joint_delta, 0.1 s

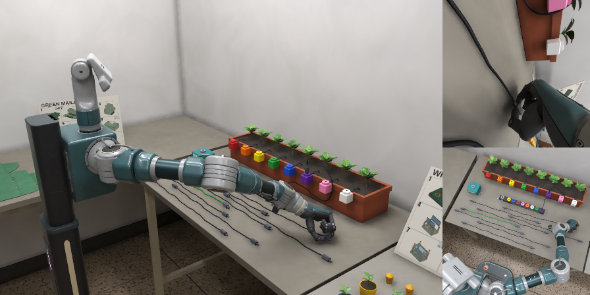R joints 94 54 -127 72 -144 49 -133, 641 -520 8, -5 -67 -74, 100 -8 0, 1, tips 19 35 105, 19 58 108, 7 44 69, -9 40 61, -21 40 55. Torso joints 627. Base. Camera -342 -1390 836, 51 78 -35, 83 -56 -4

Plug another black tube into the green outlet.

R500516539512504520463499t500516490i504483488m500500497r499500497l500500498 T501 B500500500
